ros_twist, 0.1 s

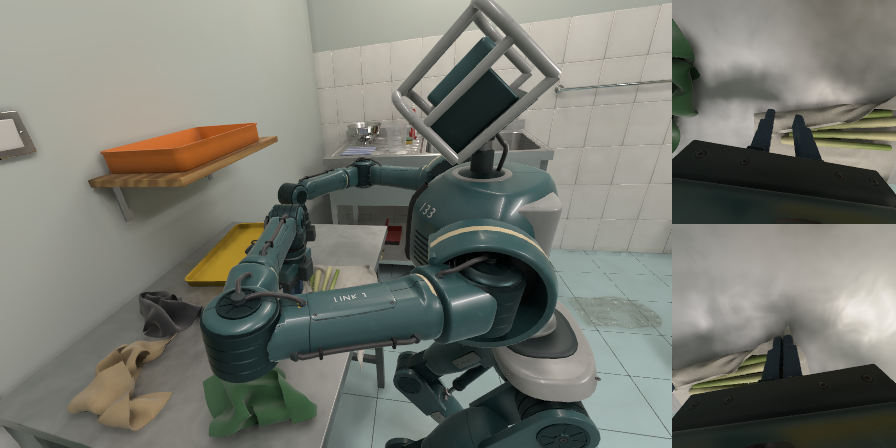R 462 -99 855, 0 1 -100, 18 -98 -1, 2. L 410 90 873, 8 3 -100, -9 -100 -4, 26. Base. Camera 121 606 1330, 28 -86 -42, -96 -26 -10

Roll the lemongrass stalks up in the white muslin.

right_twist: {linear: {x: 0.000, y: 0.000, z: 0.000}, angular: {x: 0.00, y: 0.00, z: 0.00}}
right_gripper: {position: 0.003}
left_twist: {linear: {x: -0.028, y: 0.016, z: 0.010}, angular: {x: 0.06, y: -0.15, z: -0.59}}
left_gripper: {position: 0.026}
cmd_vel: {linear: {x: 0.000, y: 0.000}, angular: {z: 0.00}}
